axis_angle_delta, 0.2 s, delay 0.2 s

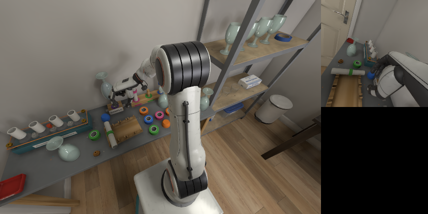R 576 118 183, -6 27 -96, 41 88 22, 43, tips 21 34 176, 34 98 178, 9 99 178, -14 57 94, -31 55 85. Base. Camera 11 123 763, 58 -28 -76, -44 -90 0

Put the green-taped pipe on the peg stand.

position: -2.4 7.4 -3.3; rotation: -0.46 -0.16 0.87 17.5; gripper: 4.3; thumb: 0.0 -0.1 0.0; index: 0.0 0.1 0.0; middle: 0.0 0.0 0.0; ring: 0.0 0.0 0.0; little: 0.0 0.0 0.0
base: 0.0 0.0 0.0
